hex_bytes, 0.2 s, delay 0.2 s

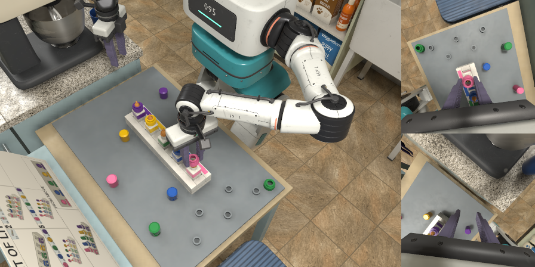R -271 842 901, 0 100 0, 33 0 94, 48. L -16 880 524, 0 100 0, -86 0 -51, 33. Base. Camera 1019, 1 82 57, 100 -1 0

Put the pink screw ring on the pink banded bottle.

8008008008008008009F280780480B800800800FFF800800800
